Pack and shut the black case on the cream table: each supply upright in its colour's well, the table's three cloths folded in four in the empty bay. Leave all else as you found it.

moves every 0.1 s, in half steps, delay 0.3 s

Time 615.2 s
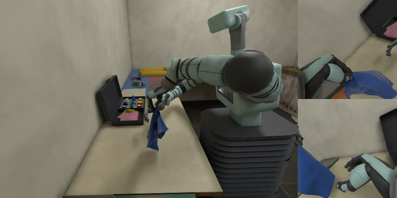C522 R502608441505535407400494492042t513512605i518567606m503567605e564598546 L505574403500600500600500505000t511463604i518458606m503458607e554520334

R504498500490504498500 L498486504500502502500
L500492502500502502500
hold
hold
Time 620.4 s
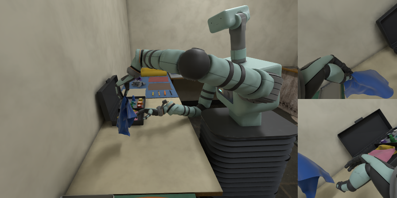C522 R484609453434518427426500567042t513512605i518567606m503567605e592627502 L469566424500600500597500525000t511463604i518458606m503458607e534520367

R492464492502500500500e457484516 L504464500
R490466490502500498500e455484514 L502466500
R485474485e454482510 L502470500
R481482481e460484498 L502474500
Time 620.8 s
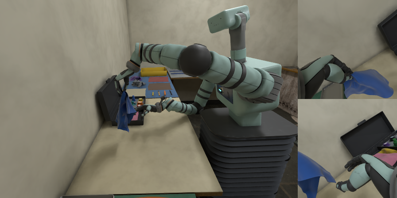C522 R482603451434519427426500567042t513512605i518567606m503567605e584625506 L469560424500600500597500525000t511463604i518458606m503458607e535517367

R479488479 L502480498
R479496477502500500500 L504486500
R479500479 L504492500
R477500479
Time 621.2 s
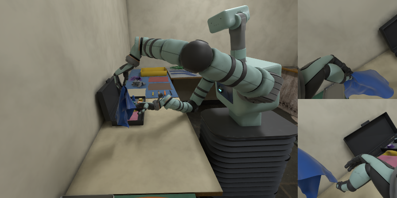C522 R478598448434520428426500568042t513512605i518567606m503567605e575621508 L469553424500600500597500525000t511463604i518458606m503458607e536515368

R477500477
R479500477
R481500481
R485498483
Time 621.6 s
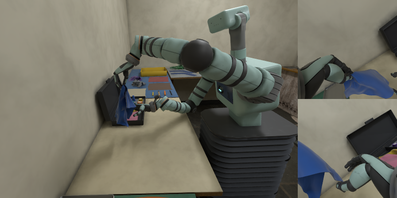C522 R473598443434521428426500568042t513512605i518567606m503567605e571619503 L469552423500600500597501525000t511463604i518458606m503458607e536514368

R488498488e484490493
R494498494e488492500
hold
R502496500
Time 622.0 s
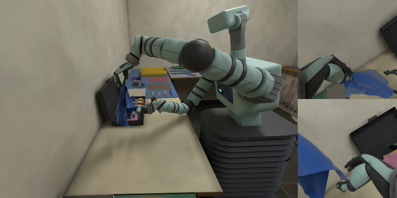C522 R468599438434521428426500568042t513512605i518567606m503567605e567617499 L469553423500600500597500525000t511463604i518458606m503458607e536514368

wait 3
R500496498t500503500i500497500m500497500
R498496496t500505500i500494500m500495500
Rt500505500i500494500m500495500
Rt500505500i500493500m500495500
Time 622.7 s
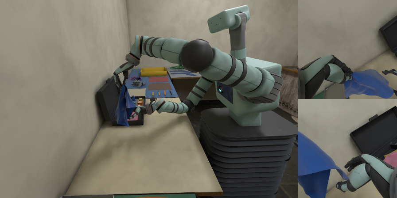C522 R467599438434521428426500568042t513512605i518567606m503567605e566616499 L469553423500600500597500525000t511463604i518458606m503458607e536514368

Rt500505500i500493500m500495500
Rt500504500i500493500m500495500
Rt500505500i500492500m500495500
Rt500505500i500492500m500495500
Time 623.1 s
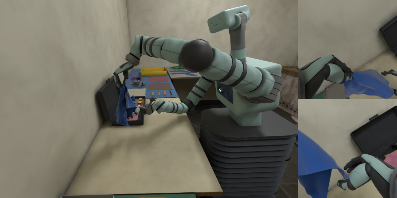C522 R467599437434521428426500568030t513517605i518559606m503560605e566616498 L469553423500600500597500525000t511463604i518458606m503458607e536514368

Rt500505500i500492499m500495500
Rt500505500i500492499m500494500
Rt500505500i500493500m500494500
Rt500506500i500495500m500494500
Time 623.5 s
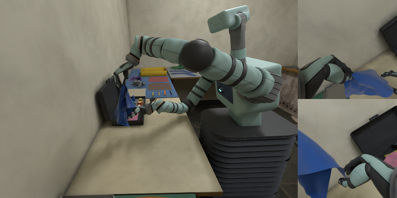C522 R467599437434521428426500568017t513523605i518550606m503554605e566616498 L469552423500600500597500525000t511463604i518458606m503458607e536514368

Rt500506500i500494499m500494500
Rt500506500m500494500
Rt500506500m500494500
Rt500507500i499497499m500494500
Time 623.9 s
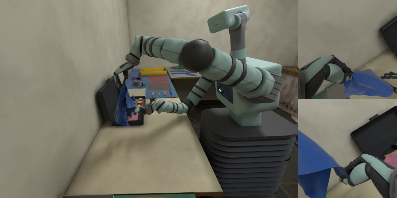C522 R467599437434521428426500568005t513528605i518543606m503548606e566616498 L469552423500600500597500525000t511463604i518458606m503458607e536514368

Rt500508499m500495499
Rt500508498i499497499m500498499
Rt501514495i499492497m501495497
Rt502522491i498486494m501492496
